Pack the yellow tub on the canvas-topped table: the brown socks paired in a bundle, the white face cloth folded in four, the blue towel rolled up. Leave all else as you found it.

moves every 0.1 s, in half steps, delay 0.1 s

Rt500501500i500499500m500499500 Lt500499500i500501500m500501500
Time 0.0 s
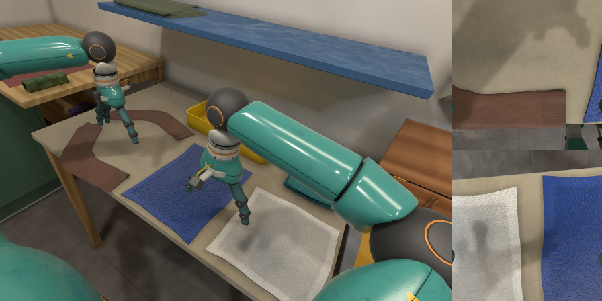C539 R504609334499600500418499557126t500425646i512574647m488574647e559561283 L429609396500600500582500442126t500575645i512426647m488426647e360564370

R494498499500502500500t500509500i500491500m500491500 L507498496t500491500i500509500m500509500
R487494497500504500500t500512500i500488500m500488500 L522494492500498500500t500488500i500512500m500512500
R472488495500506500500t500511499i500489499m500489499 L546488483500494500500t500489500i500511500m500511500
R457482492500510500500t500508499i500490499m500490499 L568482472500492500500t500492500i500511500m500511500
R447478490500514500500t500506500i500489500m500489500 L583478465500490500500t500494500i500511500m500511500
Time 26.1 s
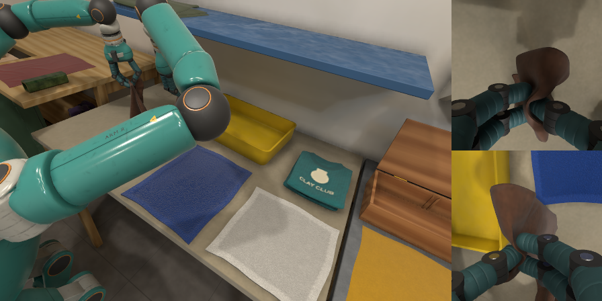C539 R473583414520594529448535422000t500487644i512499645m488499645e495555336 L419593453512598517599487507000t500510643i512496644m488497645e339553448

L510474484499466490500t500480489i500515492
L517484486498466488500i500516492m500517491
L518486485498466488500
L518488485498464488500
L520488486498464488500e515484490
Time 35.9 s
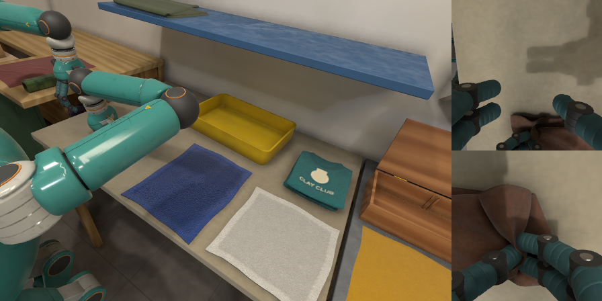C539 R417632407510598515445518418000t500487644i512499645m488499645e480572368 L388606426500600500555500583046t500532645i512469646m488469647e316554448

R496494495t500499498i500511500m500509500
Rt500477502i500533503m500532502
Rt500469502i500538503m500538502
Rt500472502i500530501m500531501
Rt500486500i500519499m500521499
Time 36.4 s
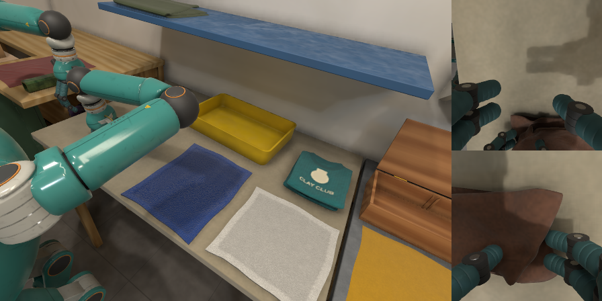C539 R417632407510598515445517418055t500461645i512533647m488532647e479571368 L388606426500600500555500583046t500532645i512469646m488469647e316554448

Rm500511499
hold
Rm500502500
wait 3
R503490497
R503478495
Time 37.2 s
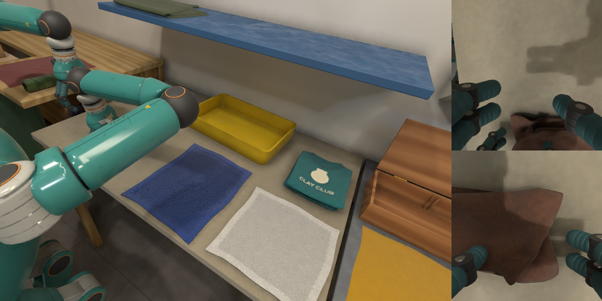C539 R417631407510598514445517418070t500456645i512543646m488543647e480571368 L388606426500600500555500583046t500532645i512469646m488469647e316554448

R509464495e505476488
R514458498497500503500e507472484
R524462516494500505500
R531472534491500505500 L501500502
R535482549490500506500
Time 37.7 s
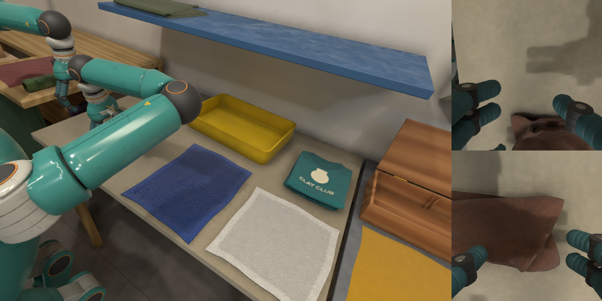C539 R421622408507599512445514418070t500456645i512543646m488543647e482566364 L388606426500600500555499583046t500532645i512469646m488469647e316554448

R536488556488500507500
R536490556488500507500
R535490551490500506500
R526492538494500505500
R518496524497500503500
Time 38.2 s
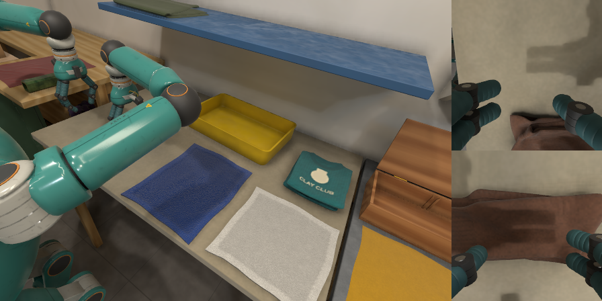C539 R430619422501600501445501417070t500456645i512543646m488543647e480569367 L388606426500600500555500583046t500532645i512469646m488469647e317554448

R507498512498500501500
hold
hold
hold
R497516500
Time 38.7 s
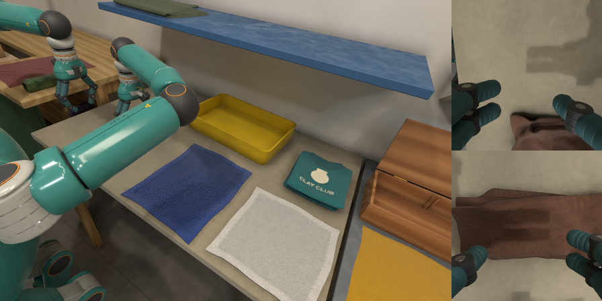C539 R431619424500600500445500417070t500456645i512543646m488543647e480569367 L388606426500600500555500583046t500532645i512469646m488469647e317554448

R495532497502502499500e503510500
R491552495e501518504
R491562495500502500500e503526503
R493560495500502500500
R496544498
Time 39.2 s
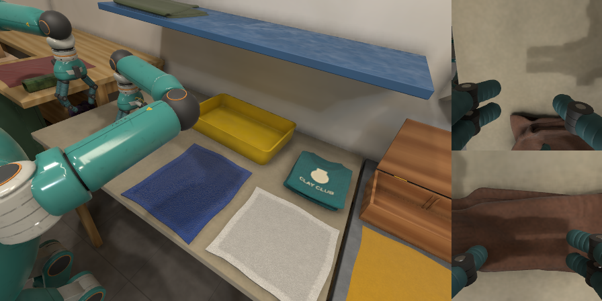C539 R430630423500600500443500418070t500456645i512543646m488543647e480575368 L388606426500600500555500583046t500532645i512469646m488469647e317554448

R500528500
R500516500
hold
L500500500
hold
hold
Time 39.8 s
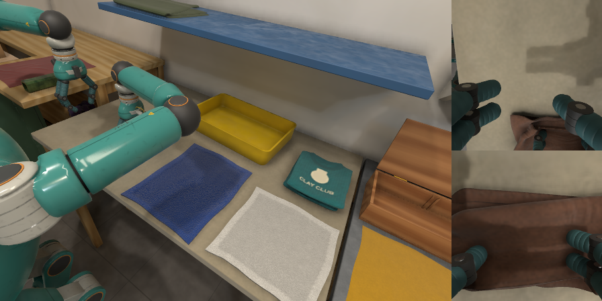C539 R429635423500600500443500418070t500455645i512543646m488543646e481577368 L388606426500600500555500583046t500532645i512469646m488469647e317554448

Rt500505500i500495500m500495500
hold
Rt500505500i500495500m500495500
Rt500505500i500495500m500495500
Rt500505500
Rt500505500i500495500m500495500
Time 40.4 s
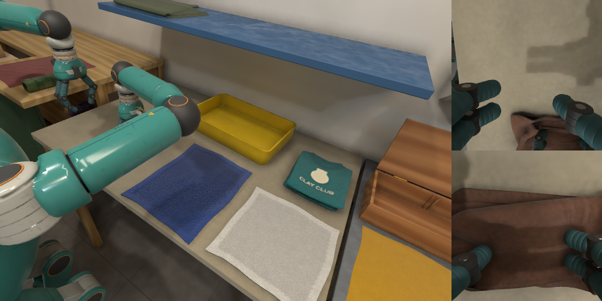C539 R429635423500600500443500418063t500461645i512540646m488541646e480577368 L388606426500600500555499583046t500532645i512469646m488469647e317554448

Rt500505500
Rt500505500m500495500
Rt500505500i500495501m500500501
Rt500505500i500500501
Rt500505500
Rt500505500
Rt500505500
Rt500505500
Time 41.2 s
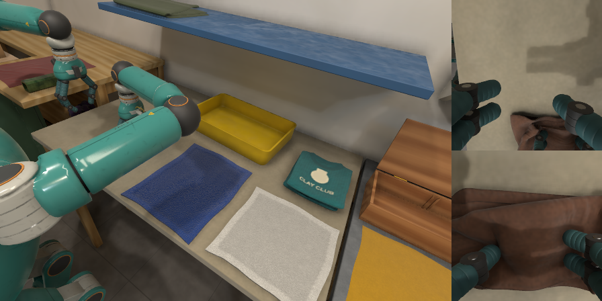C539 R429635423500600500443500418054t500469646i512540647m488541647e480577368 L388606426500600500555499583046t500532645i512469646m488469647e317554448

Rt500506500
Rt500506500
Rt500506500
Rt500506500
Rt500506500
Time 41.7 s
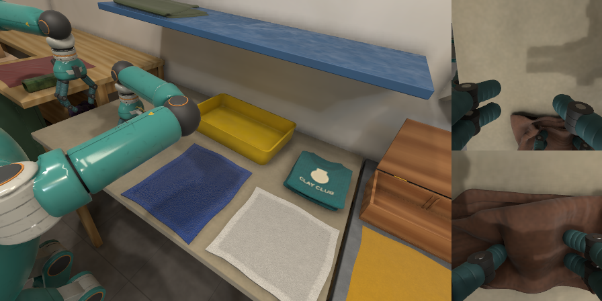C539 R429635423500600500443500418048t500475646i512540647m488541647e480577368 L388606426500600500555499583046t500532645i512469646m488469647e317554448

Rt500507499
Rt500507499
Rt500507499
Rt500506500
Rt500505500
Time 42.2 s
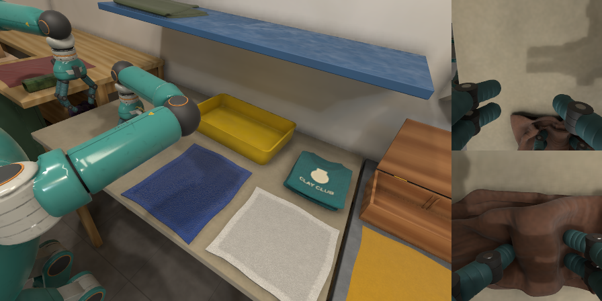C539 R429635423500600500443500418041t500483646i512540647m488541647e480577368 L388606426500600500555499583046t500532645i512469646m488469647e317554448

Rt500505500
Rt500506500
Rt500506500
Rt500507499
Rt500507499
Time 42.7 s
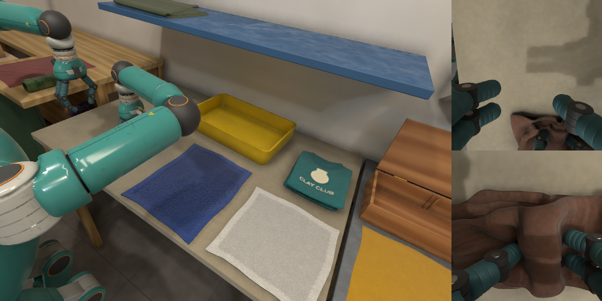C539 R429635423500600500443500418035t500489646i512540647m488541647e480577368 L388606426500600500555499583046t500532645i512469646m488469647e317554448

Rt500507499
Rt500506500
Rt500506500
Rt500505498i500496500m500496500
Rt500515491i500486498m500487498
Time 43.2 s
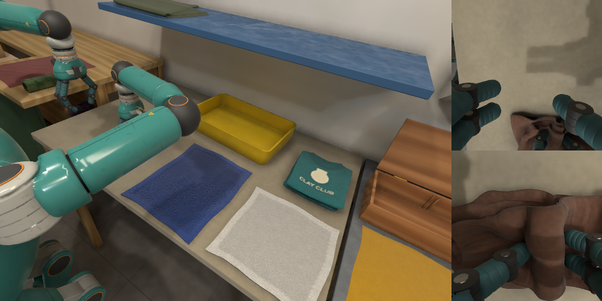C539 R429635423500600500443500418027t500496646i512540647m488541647e480577368 L388606426500600500555499583046t500532645i512469646m488469647e317554448

Rt500523485i500478496m500478496
Rt500522485i500477495m500477495
Rt500515490i500481495m500481496
Ri500481496
R503500503t500514491
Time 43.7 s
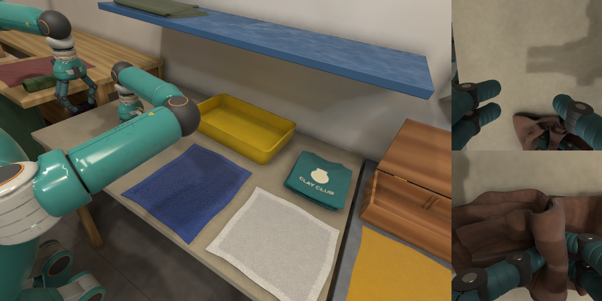C539 R429635423500600500443500418005t500508640i512531645m488531645e480577368 L388606426500600500555499583046t500532645i512469646m488469647e317554448

R503492500i500480496m500482496
R503478500t500516489m500482496
R501462502
R502444506505500496500i500481495m500482496
R508428509511500491500t500515488e493454495
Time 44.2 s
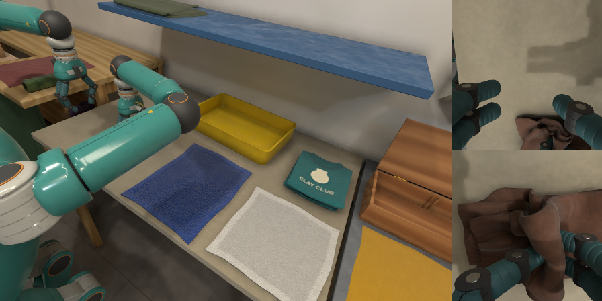C539 R430627423501600501443502418004t500509641i512530646m488530646e480573368 L388606426500600500555500583046t500532645i512469646m488469647e317554448

R517418514518498487500e500446484
R531416516523498484500e505448478
R551424515527500480500i500480494e516454466
R574436511529502478500
R589448507529504478500m500483495
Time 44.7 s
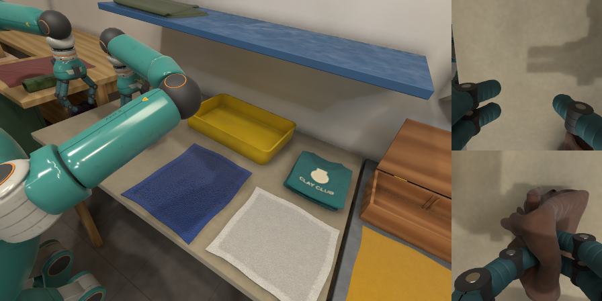C539 R441607428517596523446529421005t500506643i512528646m488528646e483560360 L388606426500600500555499583046t500532645i512469646m488469647e317554448

R596454506530504480500t500518486
R596456506530504480500
R593460503529506478500
R578466503524504482500
R554476502515502487500
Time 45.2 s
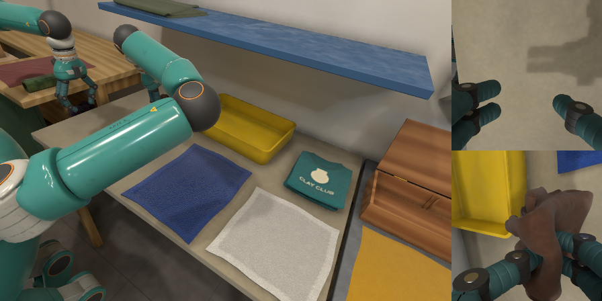C539 R466595429535582546451557435004t500506642i512528646m488528646e493558345 L388606426500600500555499583046t500532645i512469646m488469647e316554448

R531486503509502492500
hold
hold
hold
hold
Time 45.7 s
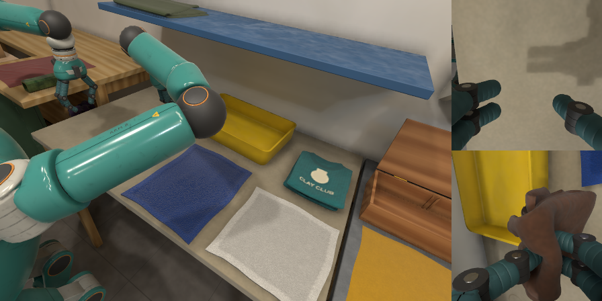C539 R470593430538579549452562437004t500506642i512528646m488528646e494559343 L388606426500600500555500583046t500532645i512469646m488469647e317554448

hold
hold
hold
hold
hold
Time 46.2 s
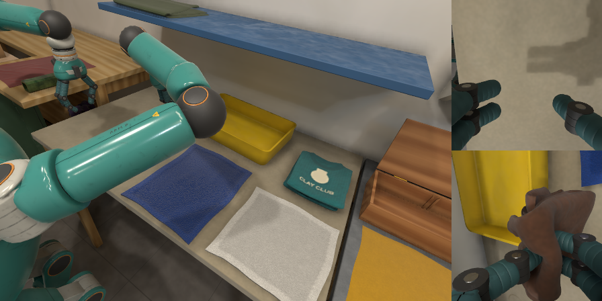C539 R470593430538579549452562437004t500506642i512528646m488528646e494559343 L388606426500600500555500583046t500532645i512469646m488469647e317554448

hold
R509498511505500496500e500496497
R521498525510500494500e500500500
R534496544517500489500e501508504
R547498562523500484500e502516509
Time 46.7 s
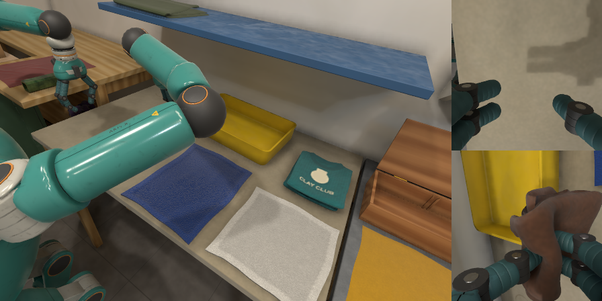C539 R474593435541573554455568442004t500506642i512528646m488528646e494559343 L388606426500600500555499583046t500532645i512469646m488469647e317554448

R554498574524498482500
R560504578520498483500
R561512579515500487500
R561518582512500490500
R561522582509500492500
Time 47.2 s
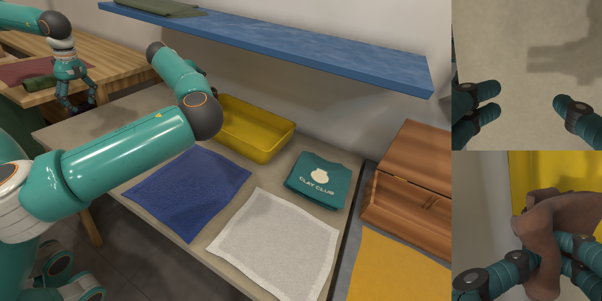C539 R490594456550558565465581454004t500506642i512528646m488528646e492566350 L388606426500600500555499583046t500532645i512469646m488469647e317554448

R561526579508500494500
R556528573509498495500
R552534569e475528542
R548538564503500497500e466524547
R543542558
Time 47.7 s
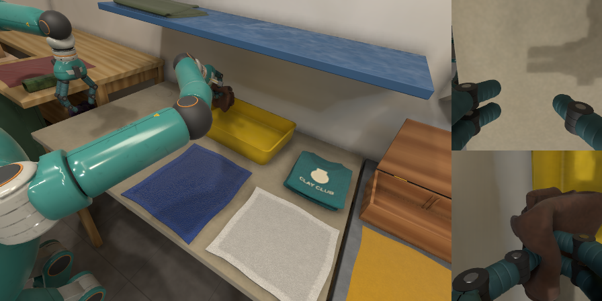C539 R506603476551553567468585458004t500506642i512528646m488528646e485573362 L388606426500600500555499583046t500532645i512469646m488469647e317554448

R533546546500500500500
R524552532497500503500
R507554512494500505500
R495554494492500506500
R483550480489500509500
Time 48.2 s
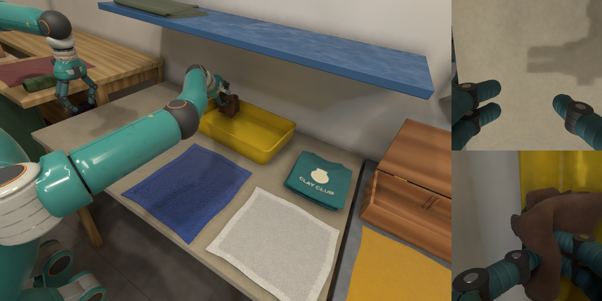C539 R510616482550557565465582454004t500506642i512528646m488528646e480581369 L388606426500600500555499583046t500532645i512469646m488469647e317554448

R480546473488500510500
R476538468486500512500
R475536466485500513500
R473528465483500514500
R473522465480500514500
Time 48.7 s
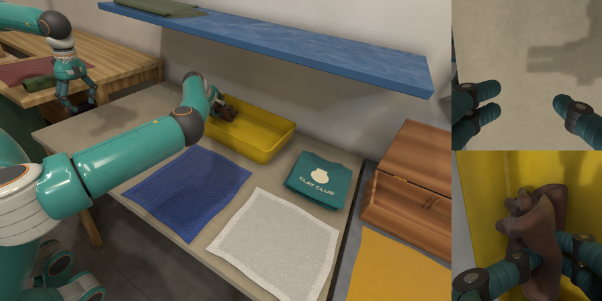C539 R503627474543571557457571444004t500506642i512528646m488528646e484583366 L388606426500600500555500583046t500532645i512469646m488469647e317554448

R473518465480500514500
R475516466483500514500
R481512474488500510500
R489508483492500506500
hold
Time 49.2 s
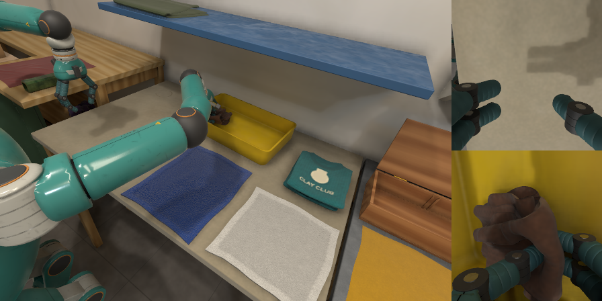C539 R498631466535581547451559436004t500507641i512528646m488528646e485582364 L388606426500600500555500583046t500532645i512469646m488469647e317554448

R499502498
R500502500498500501500
hold
hold
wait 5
R500496500t500514490i500482495
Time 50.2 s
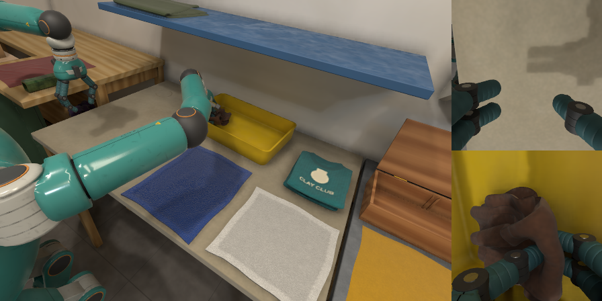C539 R498631466534582546450558435004t500507641i512528646m488528646e485582364 L388606426500600500555499583046t500532645i512469646m488469647e317554448

R500492500t500497498i500489497m500490498
Rt500478503i500499500m500501500
R500498500t500467504i500505501m500506501
Rt500469503i500508501m500508501
Rt500475501m500505501
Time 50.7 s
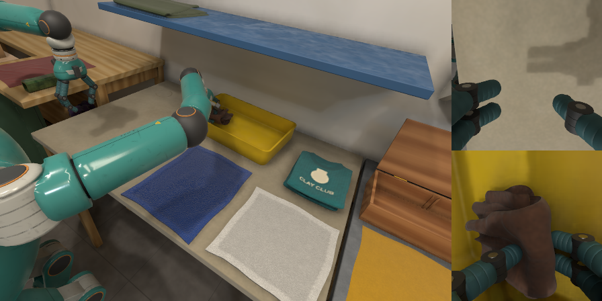C539 R497630465534582546450557435037t500476646i512530647m488531647e485581364 L388606426500600500555500583046t500532645i512469646m488469647e317554448

Rt500489500i500503500m500502500
Ri500501500
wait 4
R499494498
R497486497
R495474494e502480496
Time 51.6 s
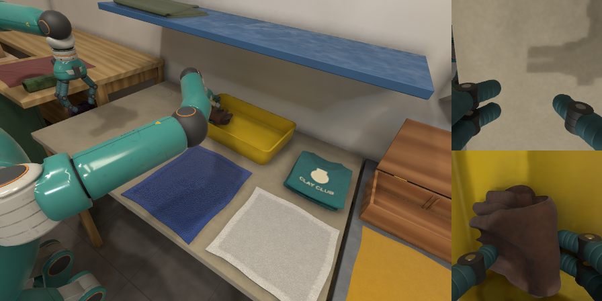C539 R497629465534582546450558435051t500465646i512533647m488533647e485581364 L388606426500600500555500583046t500532645i512469646m488469647e317554448

R491466489499500498500e502474496
R487456485500502497500e505470488
R485450482503502497500
R481438474505500496500
R473436465505500496500
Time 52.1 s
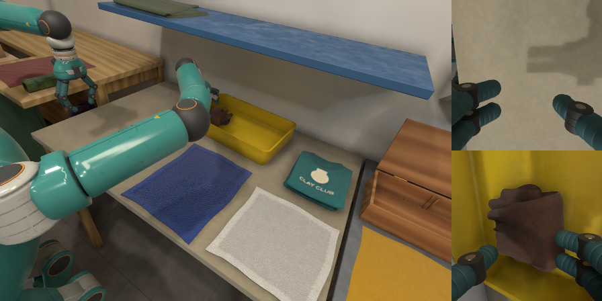C539 R494618462536580547451560436051t500465646i512533647m488533647e488573359 L388606426500600500555500583046t500532645i512469646m488469647e317554448

R468442456505500496500
R466454453
R469472460
R478484474498500501500
R490494488
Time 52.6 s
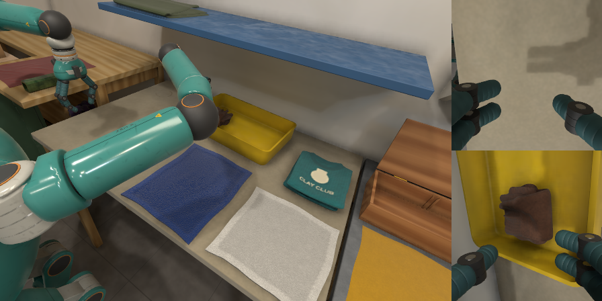C539 R486605451538578549453562438051t500465646i512533647m488533647e491567352 L388606426500600500555500583046t500532645i512469646m488469647e317554448

hold
hold
hold
R494500487497500503500t500505500i500495500m500495500 L506498498t500497500i500502500m500502500
R486498470492500506500 L513496494t500488497i500508498m500509498
R475492448488500510500t500503500i500498500m500498500 L527492488t500496499i500503499m500503499
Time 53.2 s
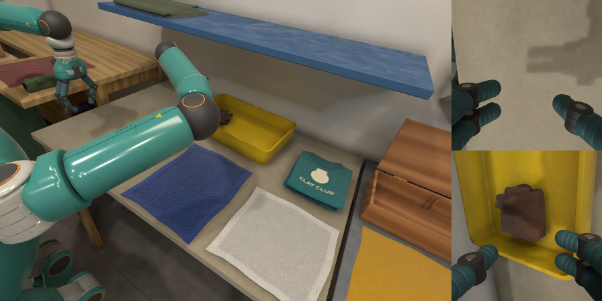C539 R485605448537580548452560436046t500468646i512531647m488531647e492566351 L389606426500600500555500583043t500530645i512470646m488470647e318554448

R467490429483498514500t500511497i500491498m500491498e511478470 L536488483t500488497i500510498m500510498
R464488416479498515500t500505499i500496499m500496499 L540488482t500504501i500498501m500498501
R461490413477498516500t500499500i500500501m500500501 L543488483500502500500
R460490411476498518500i500503501m500503501 L543488483t500507502
R460488411476500518500 L544486481
